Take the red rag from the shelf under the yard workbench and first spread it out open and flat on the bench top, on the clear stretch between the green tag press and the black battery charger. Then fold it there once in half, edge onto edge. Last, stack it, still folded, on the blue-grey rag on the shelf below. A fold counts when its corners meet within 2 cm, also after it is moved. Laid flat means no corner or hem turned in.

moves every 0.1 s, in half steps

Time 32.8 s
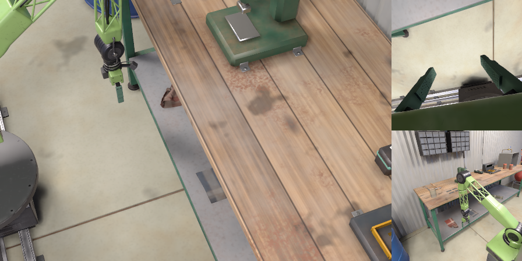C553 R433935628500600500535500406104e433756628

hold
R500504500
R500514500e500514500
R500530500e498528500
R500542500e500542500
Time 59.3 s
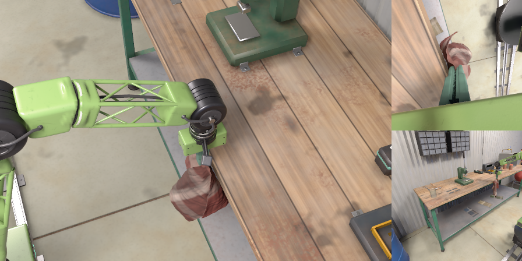C553 R513816460500600499406500466002e409719423

R578508528
R578510528
R576510528
R576508528
R578508528
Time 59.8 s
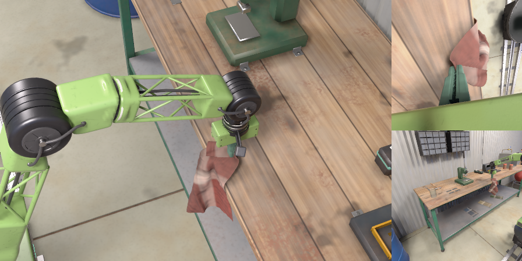C553 R533819467500600500406500466002e428726430

R578508528
R578508528
R576508528
R576506528
R578504528
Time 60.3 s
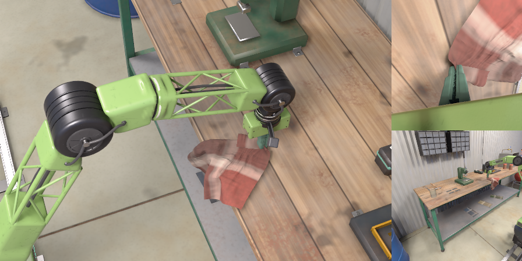C553 R556820476500600500406500466002e447736437

R578504528
R578504528
R578504528
R578504528
R576502528
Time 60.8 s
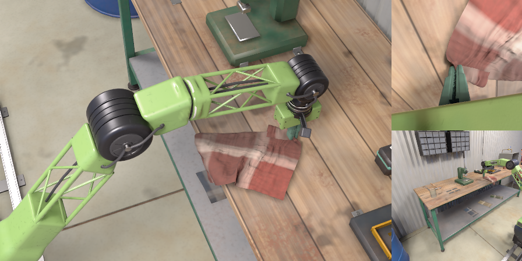C553 R577821483500600500406500466002e466751444

R576502528
R576504528
R574506527
R567508524
R548512517
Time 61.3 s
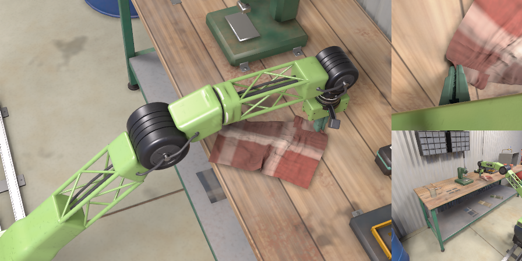C553 R596822490500600500406500466002e486772451

R530512512500500500516
R513504504
R506498501500500500529
R500488500
R500490500500500500521
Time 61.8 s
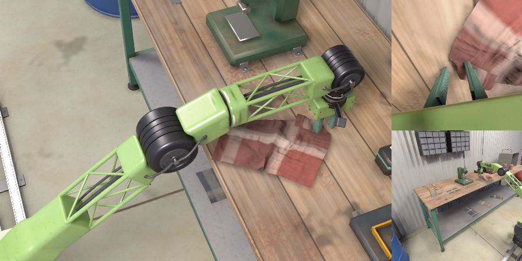C553 R598822491500600500406500466036e491778453

R500490500
R500490500
R500494500
hold
R500498500
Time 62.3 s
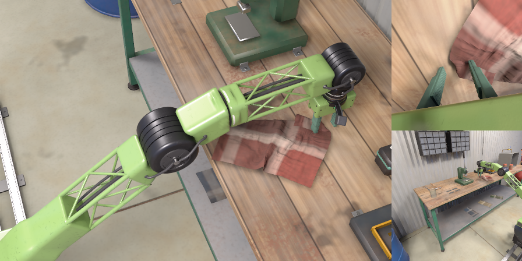C553 R598820491500600500406500466050e491778453

hold
hold
hold
R500488500
R498472500
R496452499
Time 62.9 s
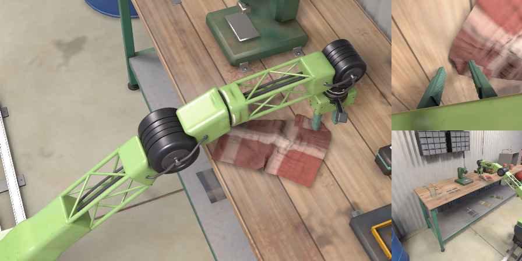C553 R598816491500600500406500466050e492779453

R489436496500498500505
R475436490500484500500
R458446484500468500511
R443456480500458500500
R433462476500452500507
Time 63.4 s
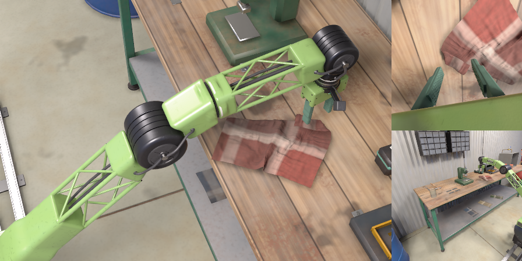C553 R588802488500600500417500444065e485770451

R428464473500448500500
R424464472500446500508
R420462472500446500500
R420462472500444500508
R422462472500444500500
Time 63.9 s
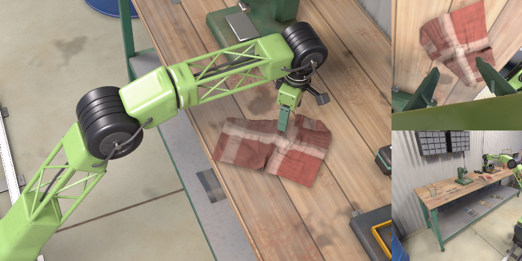C553 R567793480501600500455500411083e461747442

R422462472500446502508
R420462470500446502500
R422464470500444500508
R422462472500444500500
R422462472500446502505
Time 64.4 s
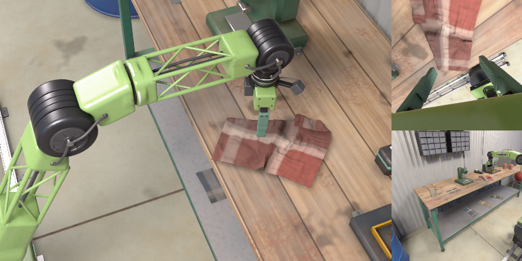C553 R549784473501600500500500400098e440732434

R427466475500452502500
R437472477500458500500
R456480484500468500500
R473486489500480502500
R487494496500490502500
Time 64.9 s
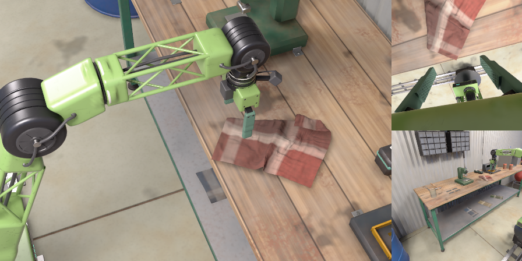C553 R534777467500600500534500406102e426725429

hold
hold
hold
R502504500500508500500
R506508499500516500500
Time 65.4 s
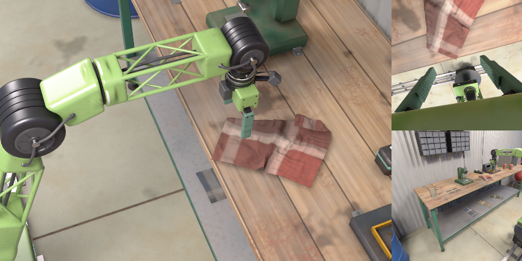C553 R534777467500600500531500405102e425725429

R509514497500526500500
R513520496500538500495
R517528495500554500500
R521534494500566500493
R521536494500570500500
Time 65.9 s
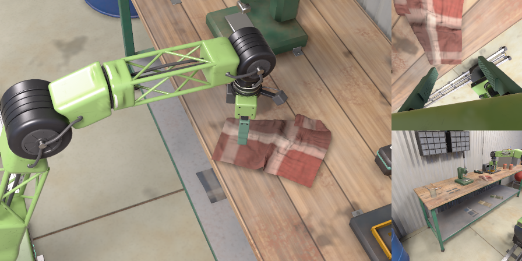C553 R538784466500600500486500401093e428726429

R521538494500572500496
R521538494500574500500
R522538492500576500496
R524538492500576500500
R524538492500574500496
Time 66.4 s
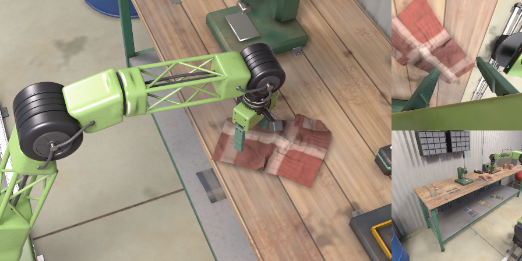C553 R544794464500600500426500433083e434728429

R523538494500574498500
R523538494500574500496
R521538494500574500500
R523538494500574500497
R519534493500570500500
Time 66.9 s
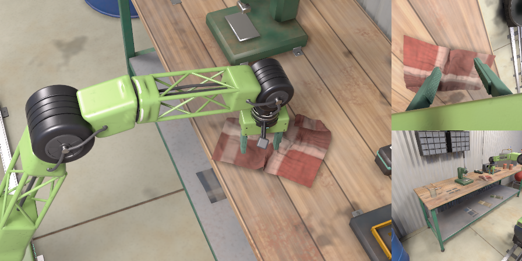C553 R550804463500600500400500495074e439731430

R518532493500564500500
R511526496498554500500
R509522497498540500500
R508528499500522500500
R507534497500510500497
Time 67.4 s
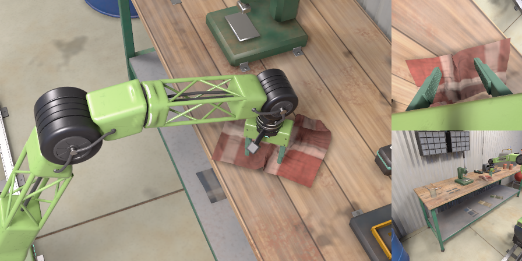C553 R553812462500600500405500531074e443733430

R504538499500502500497
R502538498
R500534500
R500530500
R500516500
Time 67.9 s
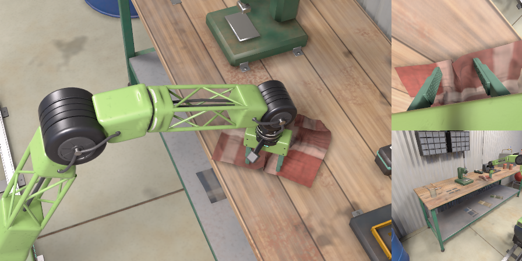C553 R553821461500600500405500532071e445734430

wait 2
R500500500
hold
R500504500
R500506500
hold
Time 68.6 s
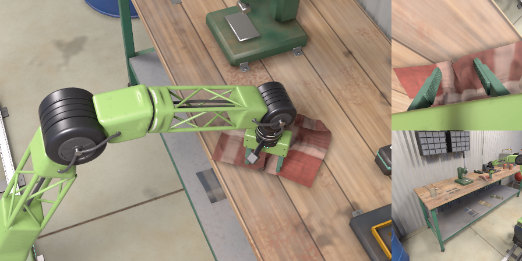C553 R553821461500600500405500531071e445734430

hold
R500504500
hold
R500504500500500498517
R500502500
R500500500500500500533
R502500500
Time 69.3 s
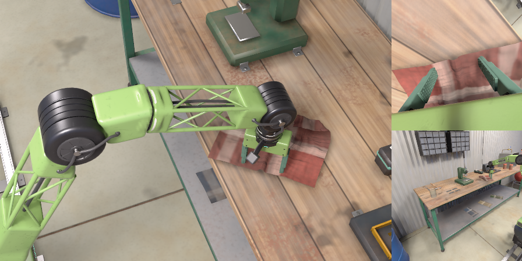C553 R553820461500600501405500531098e445734430

R502502500
hold
R500504500
R500504502498496500500
R500504502498488500500
R497504504500476500500
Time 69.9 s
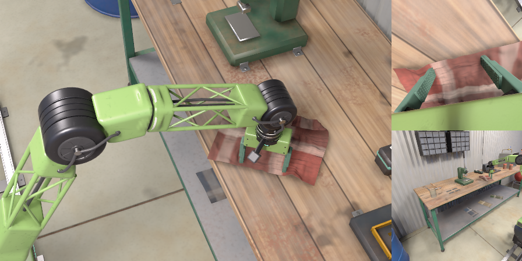C553 R553820462500600500403500526103e445734430

R497504504500466500500
R497504506500460500500
R497504508500456500500
R497504508500456498500
R497504508500456498500
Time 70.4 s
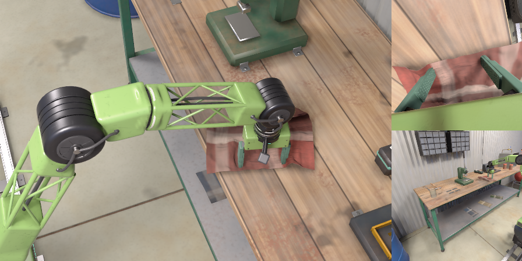C553 R552820464500600500401500489104e444734431

R497504506500456500500
R497504506498456500500
R497504508498456500500
R497504508500454500500
R497504508500454498500
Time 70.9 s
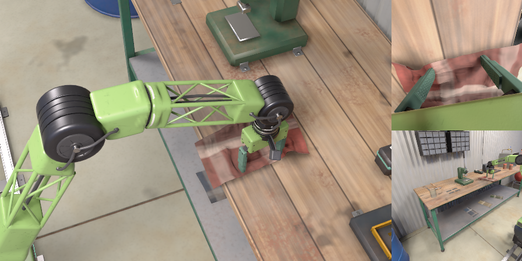C553 R552820465500600500413500450104e444734432

R497504508500456498500
R497504508500456500500
R497504508500456500500
R497504508500456500500
R497504508500456500500
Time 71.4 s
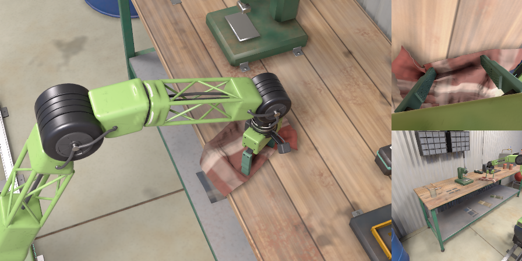C553 R551820467500600500439499421104e443734433

R497504506500454500500
R495504505500454500500
R495504505500456500500
R495504505500456500500
R495504505502456500500
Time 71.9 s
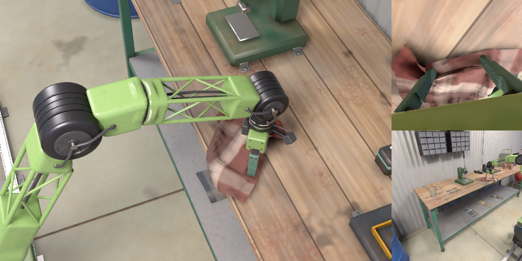C553 R549820468500600500471500404104e442733433

R495504503502456500500
R495504503500456500500
R493504503500454500500
R493504503500454500500
R491504503500456500500
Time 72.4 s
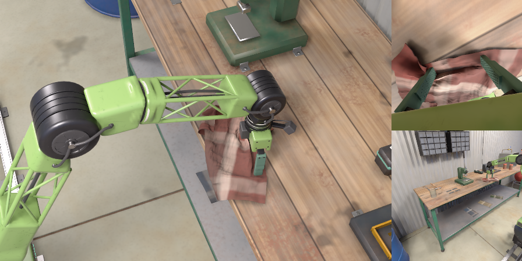C553 R548820469500600499515499401104e441733433

R487504504502460500500
R480504500502466500500
R460504495500480500500
R441504488
R430504482
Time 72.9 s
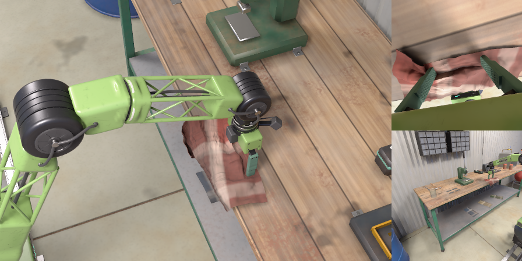C553 R538820468500600500534500406104e434729431

R435504478
R448504483
R466504488
R481504495
R494504499
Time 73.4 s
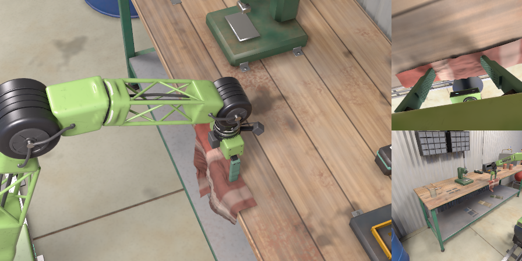C553 R528820464500600500534500406104e423724428

R509504504
R525504508
R544504516
R561504523
R570506527
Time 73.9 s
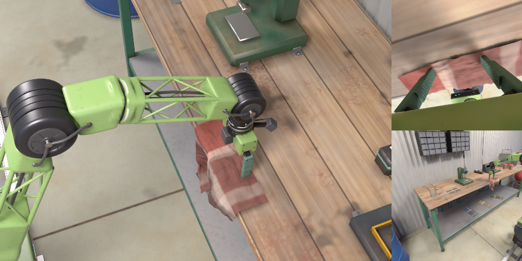C553 R538820468500600500534500406104e431727430

R570506527
R572504527
R572504527
R572504527
R572504527
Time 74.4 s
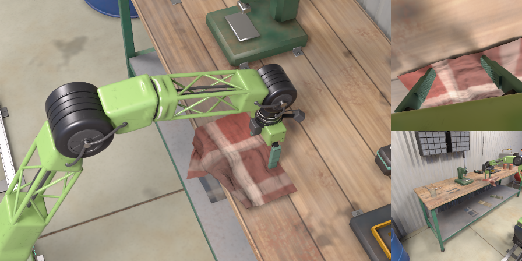C553 R555820474500600500534500406104e448737436

R572504527
R572504527
R572504527
R572504527
R572504527
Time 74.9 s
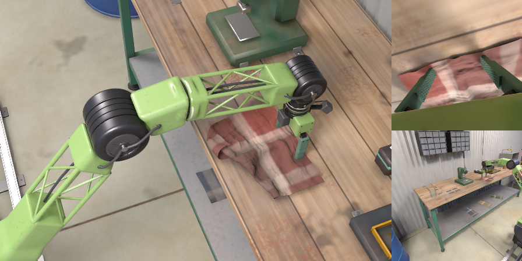C553 R575820481500600500534500406104e465749443

R572504527
R571504525
R567504524
R553504520
R536502515
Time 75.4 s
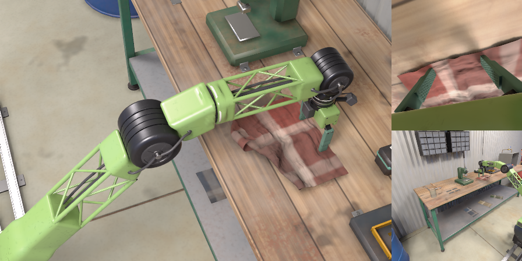C553 R591820487500600500534500406104e482766449

R519492507
R506476503
R492454497
R481442493
R454438484
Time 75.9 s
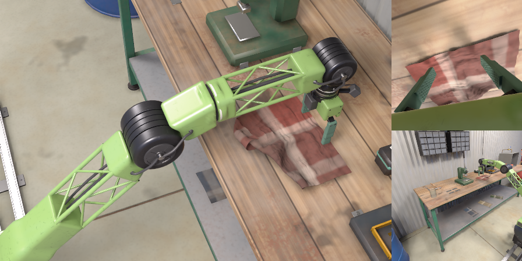C553 R590810487500600500534500406104e483768449

R431442476
R414440469
R416452469
R445468480
hold
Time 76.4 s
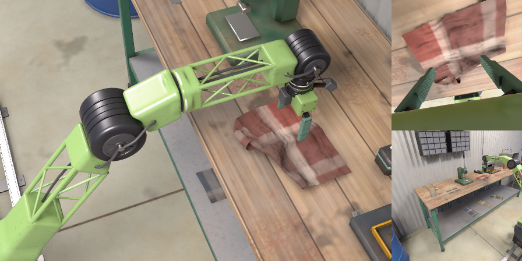C553 R572798480501600500534500406104e463748442

R502504500
hold
hold
hold
R500500502
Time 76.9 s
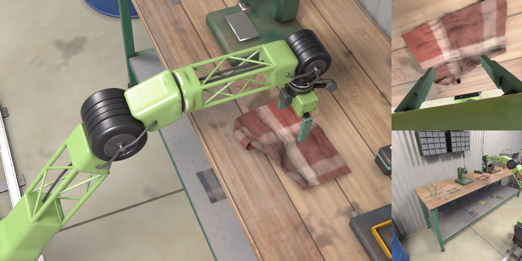C553 R572799480500600500534500406104e464748442

R502500502
hold
hold
hold
R462480487
R424456472
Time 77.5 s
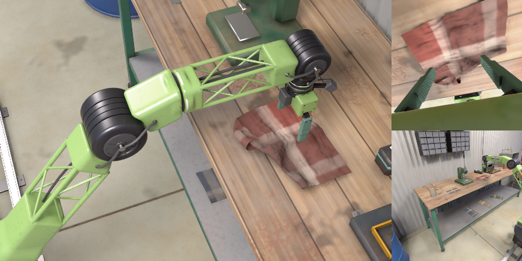C553 R570798480499600500534500406104e461747441

R403436464
R411450466
R408448467
R408444467
R414450470
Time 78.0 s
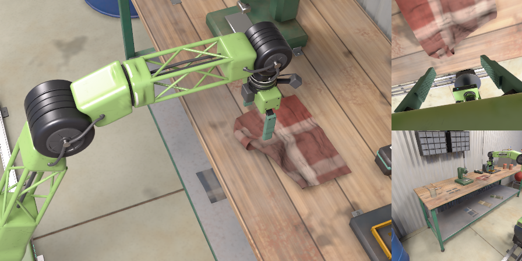C553 R545783471500600500534500406104e436730432

R424456472
R447468480
R468482488
R485494495
R494496497
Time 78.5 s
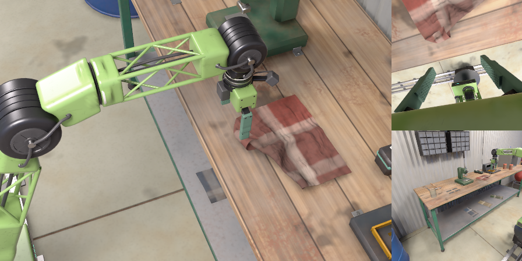C553 R532775466500600500534500406104e423724428

hold
hold
R509506504
R523512508
R544524516
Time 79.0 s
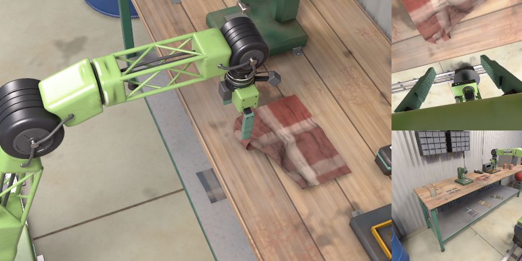C553 R533776466500600500534500406104e426725429

R563532521500498500500
R580544528
R586546530
R590548530500498498500
R590548530
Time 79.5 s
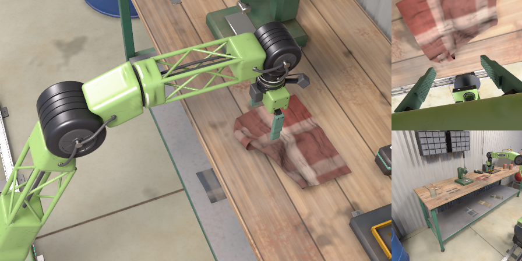C553 R552786473500600500535500406104e446736436

R590548530500498500500
R590550530500498500500
R590550530
R590546532
R592548533500498500500
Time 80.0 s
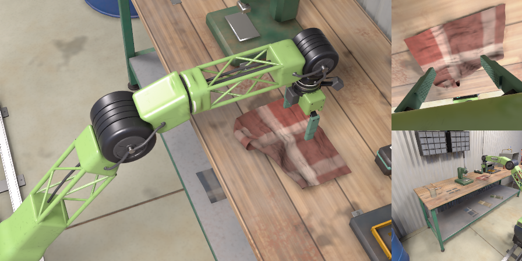C553 R578799482500600500537500407104e471755444

R588548530
R573546525500498498500
R556542518
R536536513
R523538506
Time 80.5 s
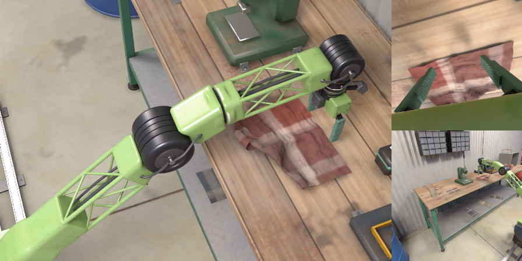C553 R596811488500600500538500408104e490776451

R508536503
R502536500
R500534500
R498524500
R498512500
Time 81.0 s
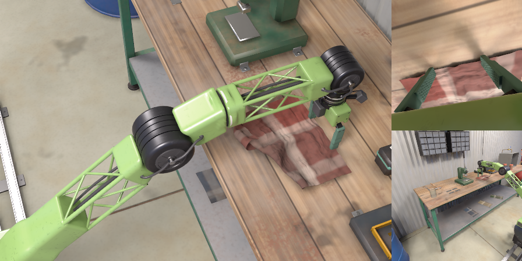C553 R597820488500600500538500408104e489774451

hold
R502504500
hold
R500504500
R491504496
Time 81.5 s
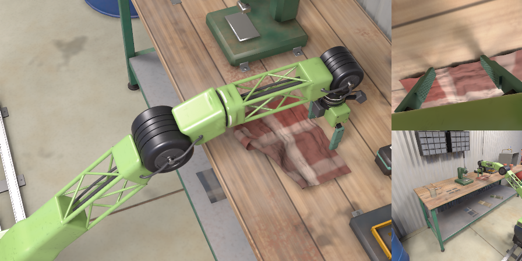C553 R597820488500600500538500408104e489774451

R477506492
R456506486
R439506479500502500500
R427504475
R425504475500502502500
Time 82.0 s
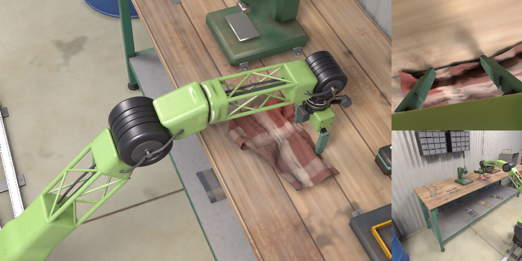C553 R585820484501600500537500407104e475759446

R423504476
R425504475
R425506475500502500500
R425506475
R423506476500502502500
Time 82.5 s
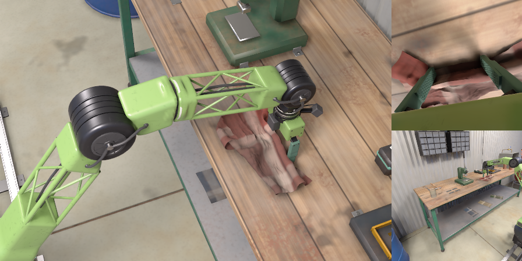C553 R565820477501600500536500407103e456743439

R425506477500502502500
R427506475
R427506475500502502500
R431506476
R435506478
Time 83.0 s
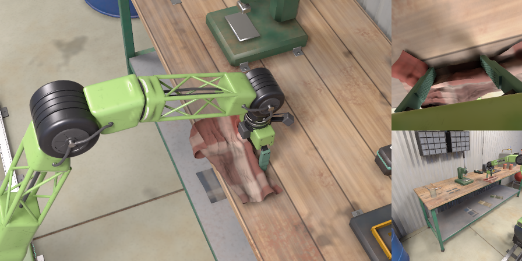C553 R548820471500600500535500406103e439732433

R437506479
R439506479
R439506477
R441506477
R452506483
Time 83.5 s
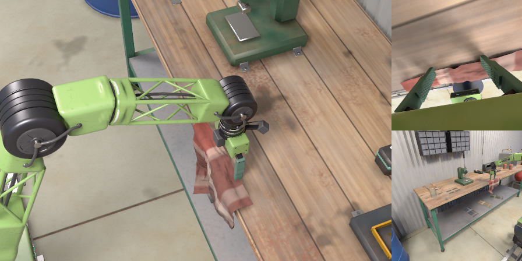C553 R530820465500600500535500406103e425725428

R468506488
R485506495
R494506497500500500500
R500506500
hold
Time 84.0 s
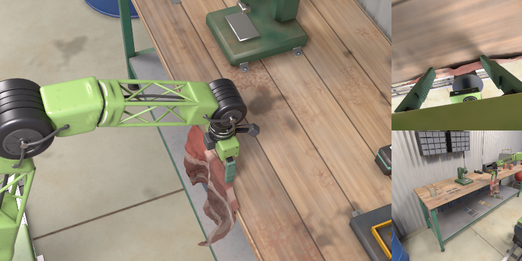C553 R525820463500600500535500406104e421723427

hold
hold
hold
hold
hold
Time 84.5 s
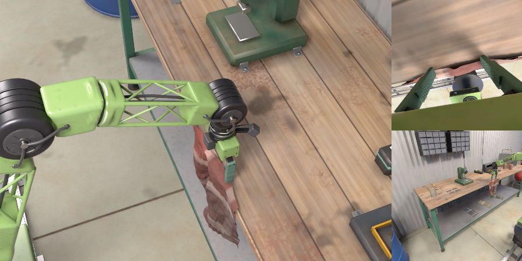C553 R525820463500600500535500406104e421723427

hold
hold
hold
hold
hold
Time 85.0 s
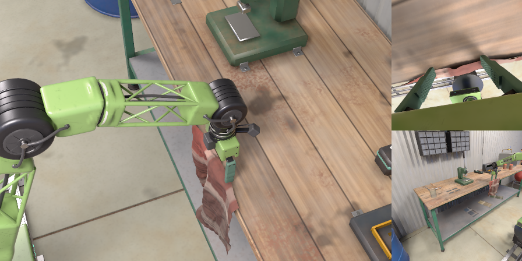C553 R525820463500600500535500406104e421723427

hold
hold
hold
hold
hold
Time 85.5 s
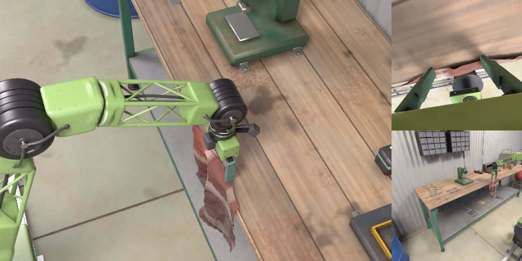C553 R525820463500600500535500406104e421723427

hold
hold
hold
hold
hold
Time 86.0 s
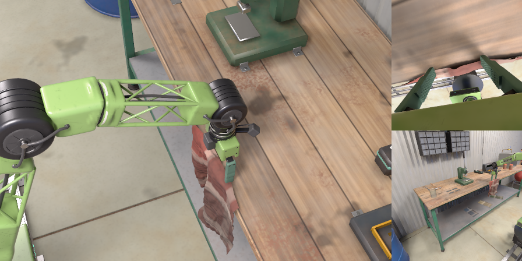C553 R525820463500600500535500406104e421723427

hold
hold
R509506504
R519506507
R536506513
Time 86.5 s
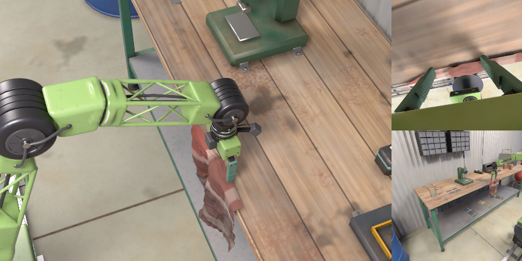C553 R527820464500600500535500406103e422723427

R549506519
R561506523
R567506524
R573506525
R572506527
